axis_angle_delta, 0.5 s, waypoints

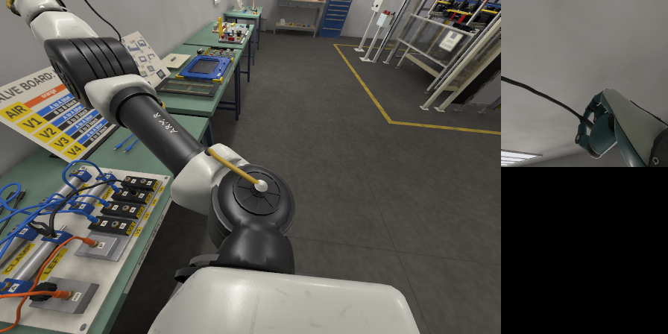R 572 -721 700, 14 -96 23, 95 19 22, 4, tips 19 32 108, 19 56 106, 7 46 62, -10 44 55, -22 42 50. Base. Head -85 49. Camera 19 -83 577, 3 -65 -76, -100 -9 4

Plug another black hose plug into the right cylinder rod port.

position: 0.1 -0.1 0.1; rotation: 0.77 -0.63 -0.09 0.1; gripper: 0.0; thumb: 0.0 1.0 -0.4; index: 0.2 -1.0 -0.7; middle: 0.0 -0.1 0.1; ring: 0.0 0.1 0.0; little: 0.1 -0.1 0.1
base: 0.0 0.0 0.0
